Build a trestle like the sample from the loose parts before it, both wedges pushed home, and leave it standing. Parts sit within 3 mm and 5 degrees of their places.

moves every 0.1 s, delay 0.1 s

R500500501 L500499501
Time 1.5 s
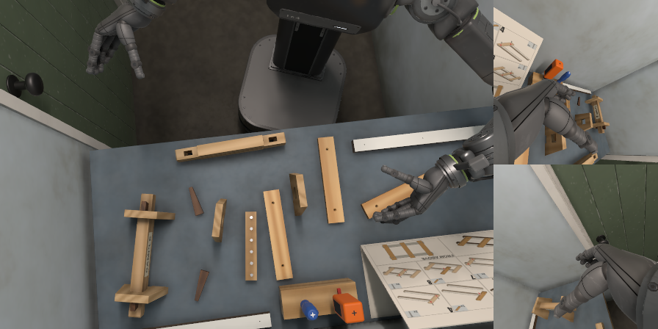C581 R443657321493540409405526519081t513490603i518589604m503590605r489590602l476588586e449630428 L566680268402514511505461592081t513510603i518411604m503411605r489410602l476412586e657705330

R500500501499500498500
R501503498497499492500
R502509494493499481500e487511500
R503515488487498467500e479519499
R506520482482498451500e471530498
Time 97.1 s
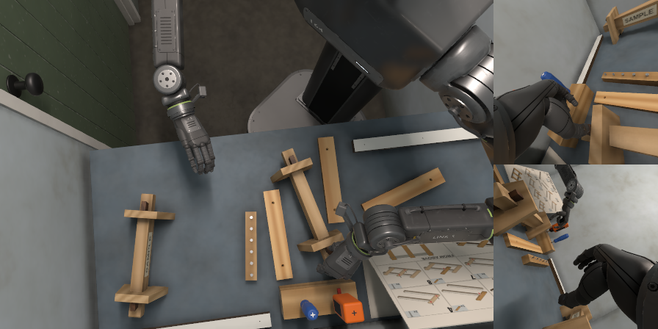C581 R473725291501571429558442442058t513504605i518575606m504575605r489575602l477575592e460686405 L548727234492600500556504583023t512485604i513436605m505463562r492466555l482467550e639678262

hold
Lt502502501
hold
L500501500
L500496499t502503500
L501494496
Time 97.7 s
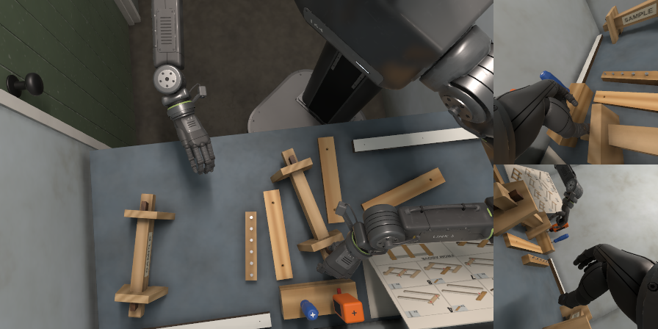C581 R473725291501571429558442442058t513504605i518575606m504575605r489575602l477575592e460686405 L548728234492600500556504583023t512485604i513436605m505463562r492466555l482467550e640678262

L503495493
L504500493t499500500
L504508496t499499500
L502513498
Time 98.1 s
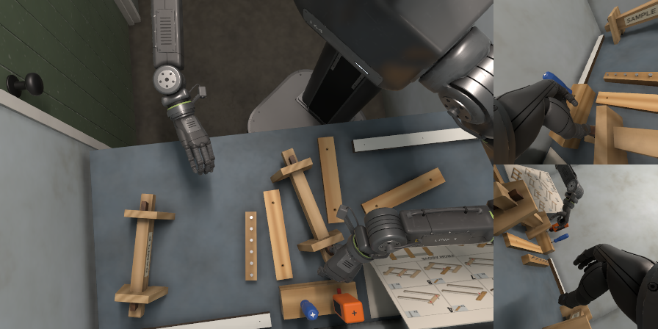C581 R473725291501571429558442442058t513504605i518575606m504575605r489575602l477575592e460686405 L548727232492600500556505583025t513487604i513436605m505463562r492466555l482467550e640676262

L501516500
L501518501t500499500
L501517500
L501513500
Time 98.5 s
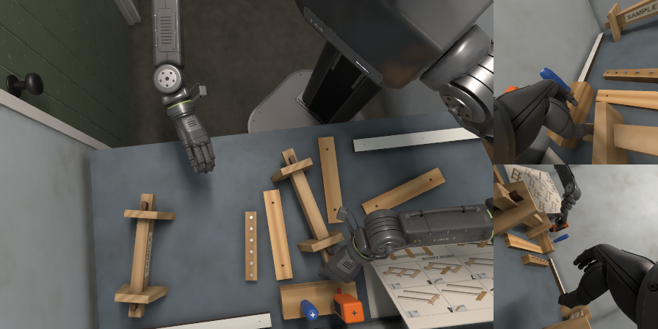C581 R473725292501571429558442442058t513504605i518575606m504575605r489575602l477575592e460686405 L549730232492600500556505583024t513487604i513436605m505463562r492466555l482467550e640678263

hold
hold
Lt499499501
hold
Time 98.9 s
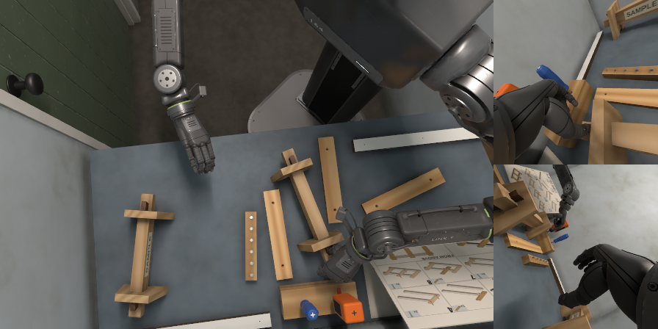C581 R473725292501571429558442442058t513504605i518575606m504575605r489575602l477575592e460686405 L549732232492600500556504583024t513486604i513436605m505463562r492466555l482467550e639679263

hold
L501495499
L502483497e503486492
L500466496498501501500t499499500
L495453498497503502500t500500499
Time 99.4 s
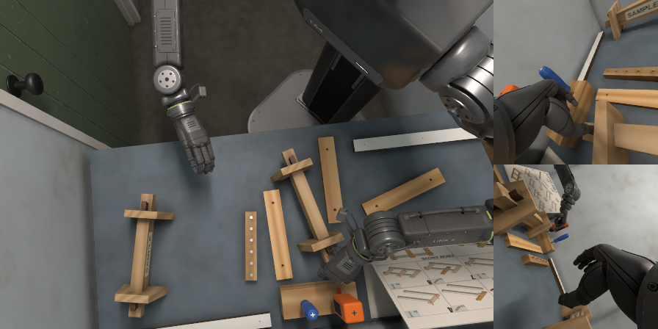C581 R473726291501571429558442442058t513504605i518575606m504575605r489575602l477575592e460686405 L549729231492600500556504583024t512486605i513436605m505463562r492466555l482467550e640678262

L482453507493507503500
L466460516489510503500
L454469523487512504500
L448475526487512504500
